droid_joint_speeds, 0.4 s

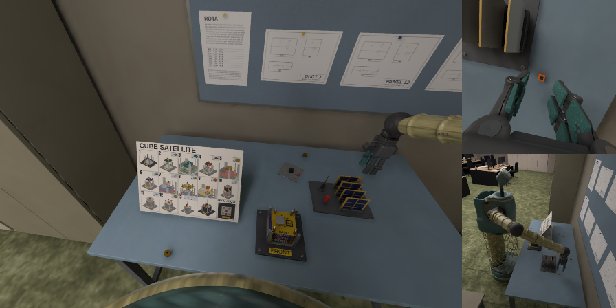R joints 108 38 43 73 118 62 -73, 891 -389 104, -1 1 -100, 100 9 -1, 44. Torso joints 715. Base. Camera 129 24 749, 70 22 -68, 30 -95 0

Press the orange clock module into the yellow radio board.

[-0.17, -0.04, 0.03, -0.16, 0.00, -0.06, -0.18, 0.61, 0.000, 0.000, 0.000, 0.000]
